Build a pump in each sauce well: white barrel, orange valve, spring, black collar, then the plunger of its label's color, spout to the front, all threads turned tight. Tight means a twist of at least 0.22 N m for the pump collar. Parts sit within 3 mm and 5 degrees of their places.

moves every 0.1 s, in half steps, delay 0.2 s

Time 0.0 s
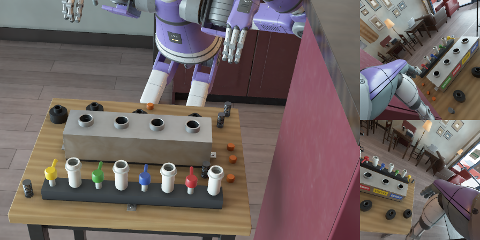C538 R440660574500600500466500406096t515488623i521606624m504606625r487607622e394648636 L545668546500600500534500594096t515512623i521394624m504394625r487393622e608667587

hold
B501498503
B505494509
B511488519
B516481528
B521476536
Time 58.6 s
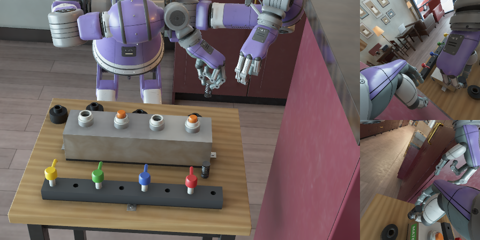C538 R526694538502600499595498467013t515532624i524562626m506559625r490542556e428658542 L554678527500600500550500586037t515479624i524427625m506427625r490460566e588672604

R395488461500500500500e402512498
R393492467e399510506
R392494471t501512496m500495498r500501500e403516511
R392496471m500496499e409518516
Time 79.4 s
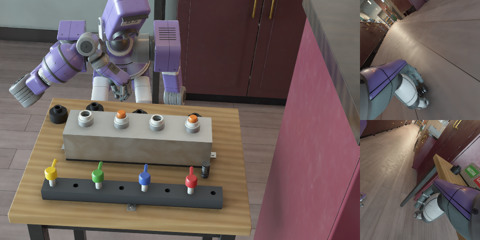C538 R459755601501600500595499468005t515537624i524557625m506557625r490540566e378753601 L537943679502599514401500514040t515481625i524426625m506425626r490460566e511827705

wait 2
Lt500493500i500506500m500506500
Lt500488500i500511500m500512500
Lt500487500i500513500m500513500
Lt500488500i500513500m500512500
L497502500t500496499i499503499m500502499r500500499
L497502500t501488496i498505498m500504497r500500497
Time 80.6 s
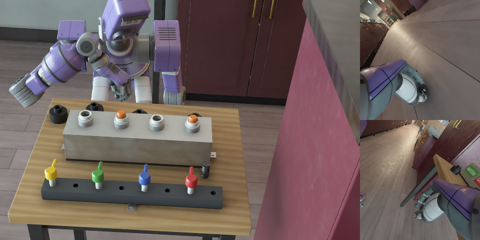C538 R459755601501600500595499468005t515537624i524557625m506557625r490540566e378753601 L536943679502599514401500514016t515468624i524436625m506437625r490460564e510827705

L502484501r500500497
L502472501r500500497
L500464500
L500458500i498510496r500499497
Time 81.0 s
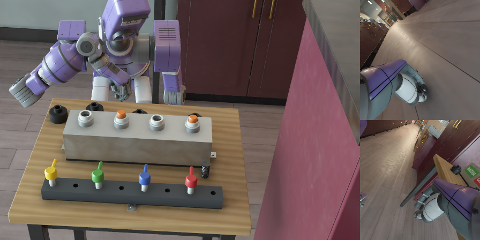C538 R459755601501600500595499468005t515537624i524557625m506557625r490540566e378753601 L536941679502599514401500513016t515469624i524438626m506438625r490460560e511826709

L500464500
L500482500
Lt502478492m500510496r500499499
hold
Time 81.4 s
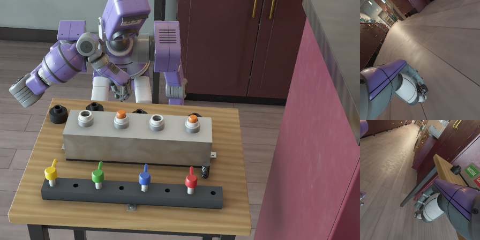C538 R459755601501600500595499468005t515537624i524557625m506557625r490540566e378753601 L536933679502599514401500514016t515469624i524438625m506438625r490459557e513823716

hold
L500498500r499499500
R500494500e506498499 L500494500e495494504
R500484500e507492500 L502486501e487488508
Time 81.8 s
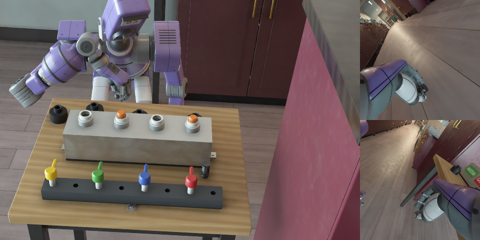C538 R459755601501600500595499468005t515537624i524557625m506557625r490540566e378753601 L536933679502599514401500514016t515469624i524437625m507438625r490458556e513822716

R500474500e507482500 L499476502e483480510
R499464502e506472505 L500464500e483472513
R499456502e506464505 L500456497e483466513
R500446503e508454506 L500448497e483460517
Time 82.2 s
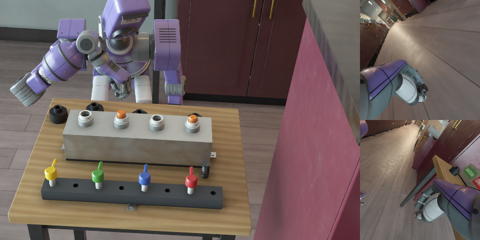C538 R459751601501600500595499468005t515537624i524557625m506557625r490540566e379750601 L536929679502599514401500514016t515469624i524437625m507438625r489457556e510819718

R500444503e509450509 L501446498498500499500e483460520
R500448500e506454509 L501450498e485460514
R500454500e502458511 L500456500e488462506
R500456500e502458511 L500458497e489460505
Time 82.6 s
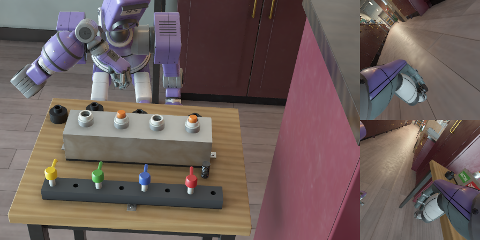C538 R459740602501600500595499468005t515537624i524557625m506557625r490540566e381740602 L537918678502599513401500514016t515469624i524437625m507438625r489457556e506810722

R499458502e502460511 L500458500e489462505
R500458500e501458513 L500456497e489460502
R500458500e501458513 L500456500e489458502
R500458500e499456514 L501458498e491458499
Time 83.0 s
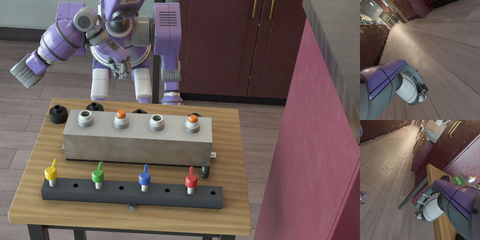C538 R459730602501600500595499468005t515537624i524557625m506557625r490540566e381731605 L537909678502599513401500514016t515469624i524437625m507438625r489457556e504802723

R500458500e501456513 L500460500e492460501
R500458500497500500500e501458513 L500458497e492460501
R500460500e501460513 L500460500e492460501
R500460500500500500500e501460513 L500462500e493460500
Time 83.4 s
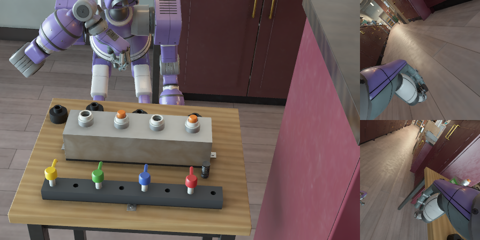C538 R459721602501600500595499468005t515537624i524557625m506557625r490540566e381722608 L537900678502599513401500514016t515469624i524437625m507438625r489457556e502793723

R500462500e501462513 L500462500e494460498
R500460500e501460513 L500458500e493458500
R500458500e501458513 L500458500e492458501
R501460498e501458513 L499460502e493460500
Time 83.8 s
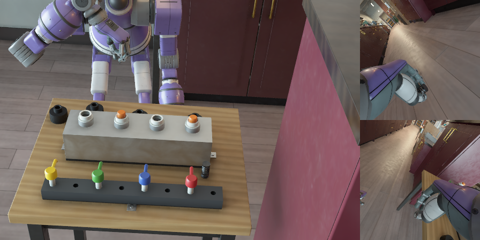C538 R459713602500600499595499468005t515537624i524557625m506557625r490540566e381713611 L537892678502599513401500514016t515469624i524437625m507438625r489457556e501785723

R501462498e502462511 L500462500e494460498
R500458500e502460511 L500458500e492458501
R500460500e502460511 L500458500e492460501
R500462500e500460510 L499460502e492460501
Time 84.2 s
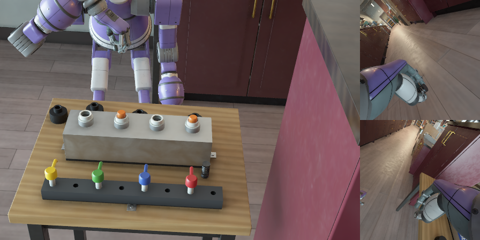C538 R459704602500600499595499468005t515537624i524557625m506557625r490540566e381705613 L537883678502599513401500514016t515469624i524437625m507438625r489457556e499776722

R501462498e501462508 L499462502i499509497m498511495e493462500
R500462497e503464510 L500462503e493462500
R498462499e504464508 L502460501e493460500
R498464499e501466508 L499462502e492462497
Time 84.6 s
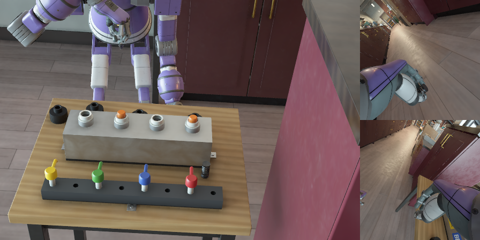C538 R459695602500600499595499468005t515537624i524557625m506557625r490540566e382696615 L536874678502599513401500514016t515469624i524437625m506438625r489457556e498768723

R501470498e501468508 L499470502e493464492
R501478498e502478507 L500478503e491472491
R500488500502500501500 L502486501e492484494
R500496500 L499494502502500501500e493496500
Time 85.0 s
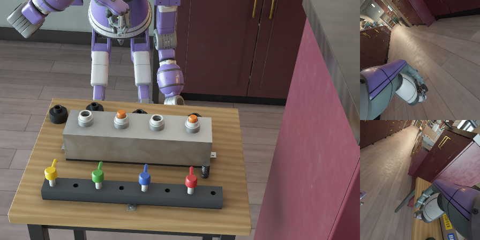C538 R459689601500600499595499468005t515537624i524557625m506557625r490540566e382690617 L536867678502599513401500514016t515469624i524437625m505438625r489457556e496761721

L500498500
hold
R500498500
hold
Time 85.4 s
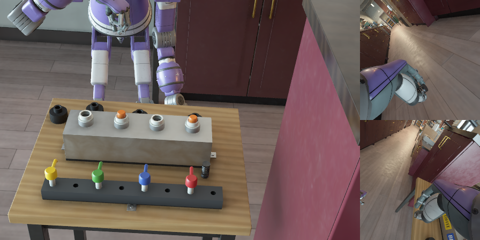C538 R459688601500600500595500468005t515537624i524557625m506557625r490540566e383690617 L536866679502599514401500514016t515469624i524437625m505438625r489457556e495760721

L502494494497500500500
L509480477493502500500e523496517
L516462457487506501500e547492527
L520444433480512503500e574486531
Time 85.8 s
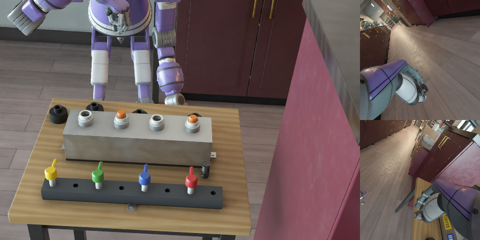C538 R459688601500600500595500468005t515537624i524557625m506557625r490540566e383690617 L537864677502599512401500514016t515469624i524437625m505438625r489457556e497760723

L518430414474516506500e585480530
L514426409469518509500e568482522
L507426409467518511500e537486517
L502420405466520512500
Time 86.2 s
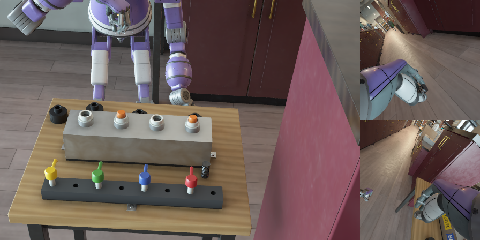C538 R459688601500600500595500468005t515537624i524557625m506557625r490540566e383690617 L541851660499600494403500524016t515469624i524437625m505438625r489457556e512757728

L497418409466520512500
L492414412463520513500
L484414417465520514500t501479492i498510497
L479410420465522517500e550482502
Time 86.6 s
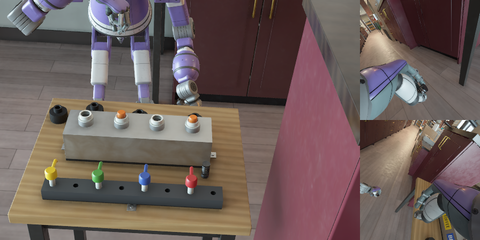C538 R459688601500600500595500468005t515537624i524557625m506557625r490540566e383690617 L540834640488595471407500538016t515469624i524437625m505438625r489457556e518754731

L473408428465522517500e554480500
L470406436467520518500
L468404442469520519500
L465400447469520522500
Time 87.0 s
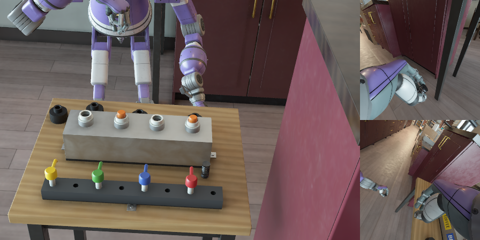C538 R459688601500600500595500468005t515537624i524557625m506557625r490540566e383690617 L534814623471583452414500552016t515468624i524437625m505438625r489457556e529750731

L463398453469520522500
L462396457471520523500
L462394465473520523500e554468487
L461390469475518524500e553466484
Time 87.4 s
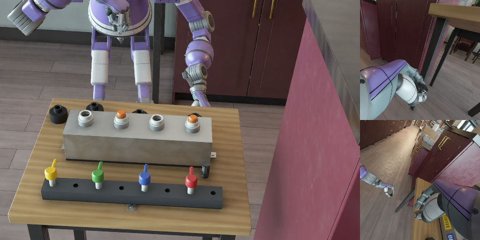C538 R459688601500600500595500468005t515537624i524557625m506557625r490540566e383690617 L526792613452565441423500564016t515469624i524437625m505438625r489457556e538745730

L462388475475518524500
L462386477475518524500
L464388481478518523500
L466386485480518525500
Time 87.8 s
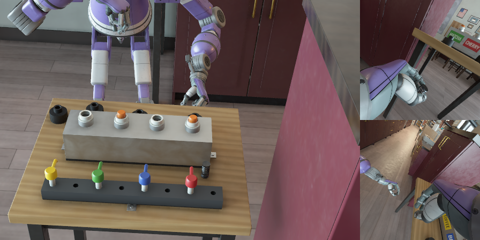C538 R459688601500600500595500468005t515537624i524557625m506557625r490540566e383690617 L517767607434544439432500573016t515469624i524437625m505438625r489457556e548739727

L469384488482518524500
L471382489483516523500
L474382488486512519500
L479384485489510515500e534468463
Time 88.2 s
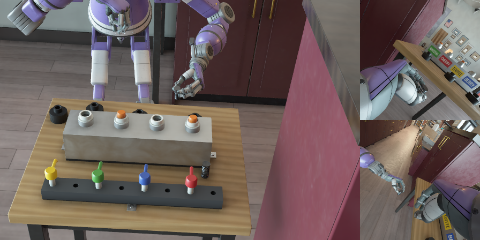C538 R459688601500600500595500468005t515537624i524557625m506557625r490540566e383690617 L509738604420521444442500582016t515469624i524437625m505438625r489457556e557732722

L485382479493506510500e537462453
L489380475
L488378472
L487382471
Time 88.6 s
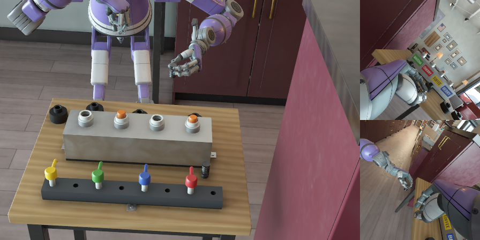C538 R459688601500600500595500468005t515537624i524557625m506557625r490540566e383689617 L506716600417514446445500584016t515469624i524437625m505438625r489457556e564725712

L487394473e529448430
L493418480
L494446488
L496474495
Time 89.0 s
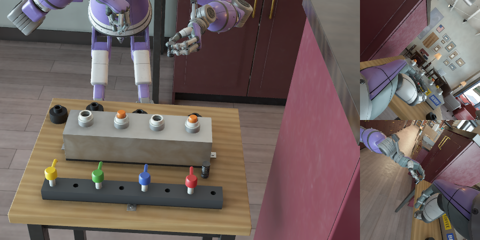C538 R459688601500600500595500468005t515537624i524557625m506557625r490540566e383690617 L503694595417515446445500584016t515469624i524437625m505438625r489457556e570714698

hold
hold
hold
Lt501479493m501511496 B505501500
B514502500
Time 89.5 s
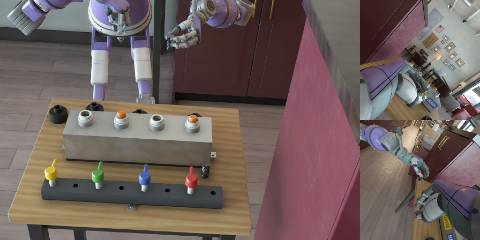C538 R459688601500600500595500468005t515537624i524557625m506557625r490540566e383690617 L503691594417514446445500584016t515469624i524437625m505438625r489457556e571713696

B525503500
L502504494 B536504500
B546506501
B555507501
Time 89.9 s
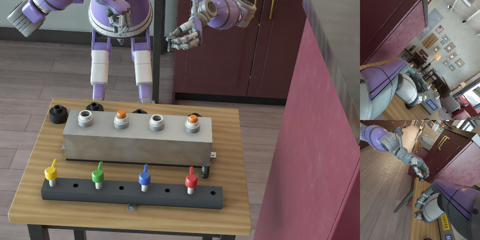C538 R461688595500600500595500468005t515537624i524557625m506557625r490540566e385690607 L504691587417514446445500584016t514469624i524438625m507437626r489457556e573713687

B561508501
B565508501
B567509501
B566509500
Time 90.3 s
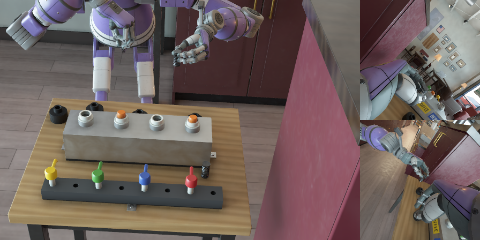C538 R466688571500600500595500468005t515537624i524557625m506557625r490540566e391690582 L510691564417514446445500584016t514469624i524438625m507437626r489457556e578713663

B565509500
B561508501
B554507501
B547506501
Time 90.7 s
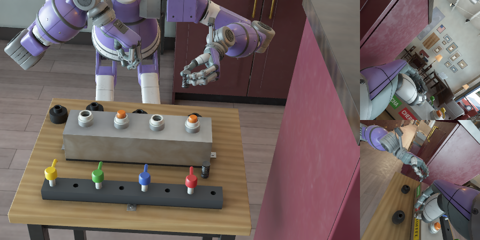C538 R473688543500600500595500468005t515537624i524557625m506557625r490540566e397690555 L517691536417514446445500584016t514469624i524438625m507437626r489457556e585713636

B537504500
B527503500
Lt503479493m499512495 B516502500
hold
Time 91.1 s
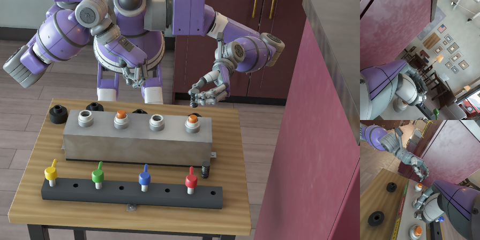C538 R478688525500600500595500468005t515537624i524557625m506557625r490540566e401690539 L521691518417514446445500583016t514469624i524438625m507437626r489457556e588713620

hold
hold
hold
hold
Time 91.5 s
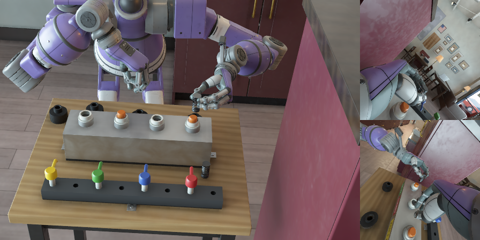C538 R478688523500600500595500468005t515537624i524557625m506557625r490540566e401690538 L522691516417514445445500583016t515469624i524438625m507438626r489457556e589713618

hold
hold
L497510500
L497522500501500498500
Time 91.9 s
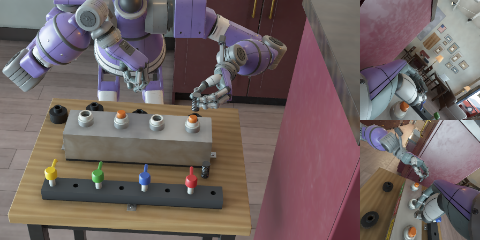C538 R478688523500600500595500468005t515537624i524557625m506557625r490540566e401690538 L522691516417514445445500583016t515469624i524438625m507438626r489457556e589713618

L496526502
L496522502501500498500
L496516502501500498500
L497512500
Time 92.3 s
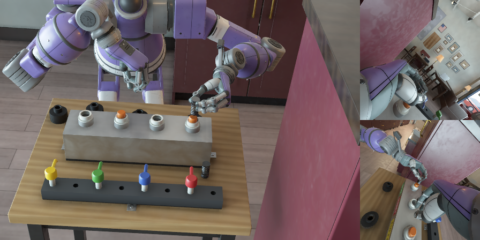C538 R478688523500600500595500468005t515537624i524557625m506557625r490540566e401690537 L521696516418515445445500583016t515469624i524438625m507438626r489457556e588716619

hold
hold
hold
hold
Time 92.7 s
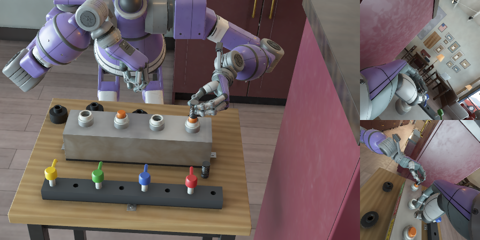C538 R478688523500600500595500468005t515537624i524557625m506557625r490540566e401690537 L521697516418516446445500583016t515469624i524438625m507438626r489457556e587717620

hold
Lt504479493i499509498m498512494
L500498503
hold
L500500500
Lt502479493i498510497m500510496
hold
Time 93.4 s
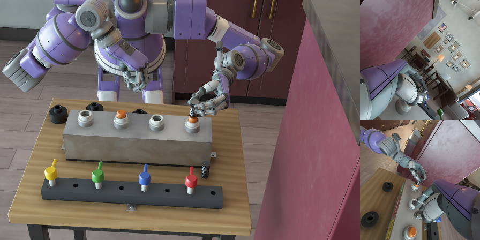C538 R478688523500600500595500468005t515537624i524557625m506557625r490540566e401690537 L521697516418516446445500583016t516469624i524437626m505438625r489457556e587717620

L500502500494500501500
L498506499488500499500
L498512499488500499500
L500512500
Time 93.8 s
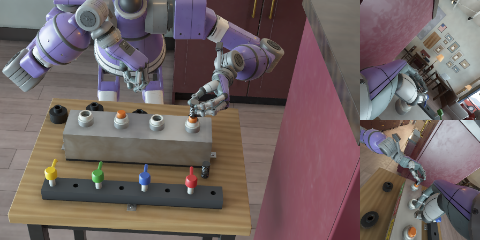C538 R478688523500600500595500468005t515537624i524557625m506557625r490540566e401690537 L521697516418514445445502583016t516469624i524437626m505438625r489457556e586720620

L502512501498500499500t501479493
L500512500
L501510498500500500500
L501506498
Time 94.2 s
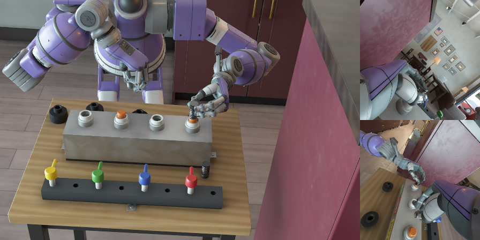C538 R478688523500600500595500468005t515537624i524557625m506557625r490540566e401690537 L520699516418513445445507583016t517469624i524437626m505438625r489457556e585723622

hold
Lt499479493
hold
L500508500
L501512498
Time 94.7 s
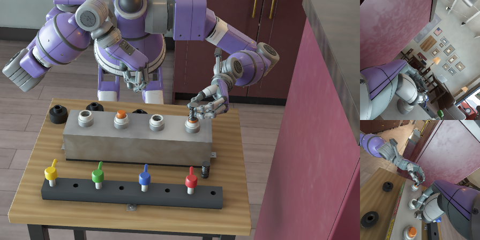C538 R478688523500600500595500468005t515537624i524557625m506557625r490540566e401690537 L520700516418512445445507583016t516469624i524437626m505438625r489457556e584723622

L501514498
L501516498
L501516498
L501516498
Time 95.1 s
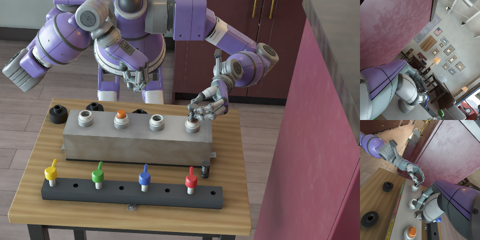C538 R478688523500600500595500468005t515537624i524557625m506557625r490540566e401690537 L520702516418512445445507583016t516469624i524437626m505438625r489457556e584724623

L501516498
L500516500
hold
hold
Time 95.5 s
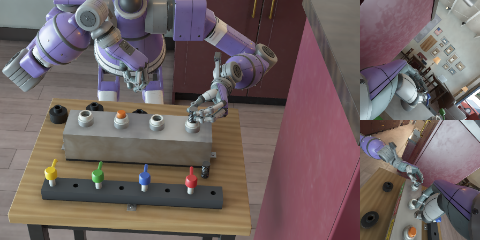C538 R478688523500600500595500468005t515537624i524557625m506557625r490540566e401690537 L520704516418512445445507583016t516469624i524437626m505438625r489457556e583726624

hold
L501502498t499489497i499505498m500505498
L501500498t500499500i500501500m500501500
Lt500501500i500499500m500499500
L500498500t500501500i500498500m500498500
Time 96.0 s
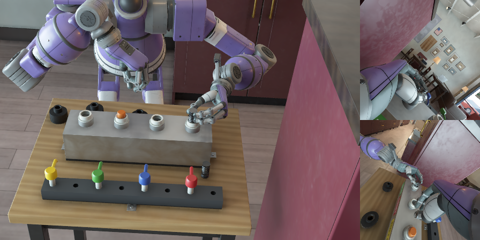C538 R478688523500600500595500468005t515537624i524557625m506557625r490540566e401690537 L520705516418512445445507583017t516469625i524437626m505438625r489457556e583726624

L500496500t500501500i500497500m500498500
L500492500t500502500i500497500m500497500
L504482501502502497500t500508500i500492500m500492500r500501504
L507470500507504490500t499508500m500492500r501502506
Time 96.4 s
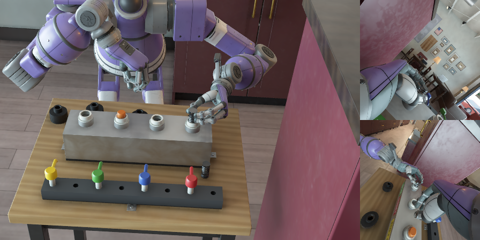C538 R478688523500600500595500468005t515537624i524557625m506557625r490540566e401690537 L520704516418513445445506583022t516471625i524434626m505436625r489457556e583725623

L505464496514510478500m501494500r501503507
L501464491519514467500r500501505e543382465
L504464488523516462500r500500504e523414455
L503470485525518456500e498470432
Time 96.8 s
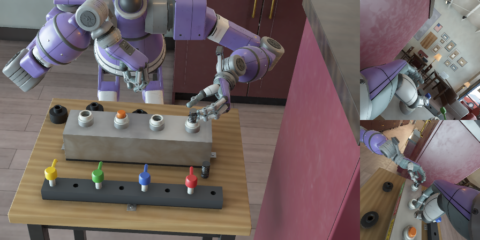C538 R478688523500600500595500468005t515537624i524557625m506557625r490540566e401690537 L521699516417525450450506586037t515479625i524427626m506428625r490460563e591707619

L498474486525522449500e479510403
L489478485525526442500e467510379
L487484483524528436500
L487486483520530433500
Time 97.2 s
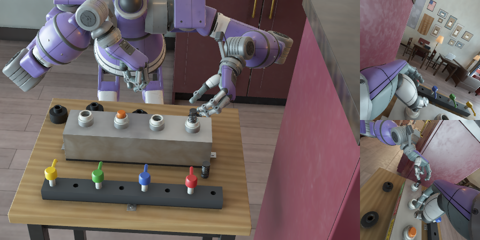C538 R478688523500600500595500468005t515537624i524557625m506557625r490540566e401690537 L522694513426560469464504593038t515480625i524427626m506427625r490459566e588704600

L486490482516530430500
L486496482512528432500e457442417
L486502485508528431500
L488506489504524441500
